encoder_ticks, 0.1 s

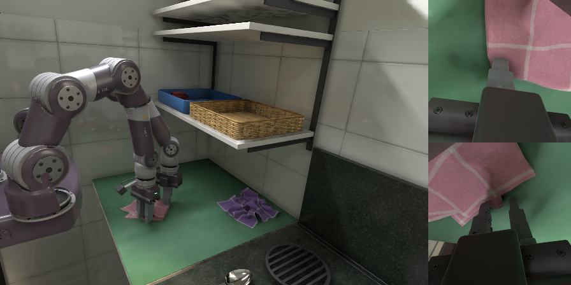R joints -22 24 40 105 1 13 -3, 336 -76 862, -5 -1 -100, 40 -92 -1, 28. L joints -26 44 29 75 5 35 -117, 446 -12 858, -7 -3 -100, -66 75 3, 0. Torso joints 739. Base. Camera 100 -836 1415, 53 79 -33, 84 -54 6
1795,2325,2500,3247,2060,2199,2018,28,1752,2545,2375,2905,2110,2451,718,0,739,0,0,2048

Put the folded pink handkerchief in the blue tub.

1792,2336,2505,3240,2062,2189,2020,28,1752,2549,2378,2904,2110,2444,717,0,739,0,0,2048
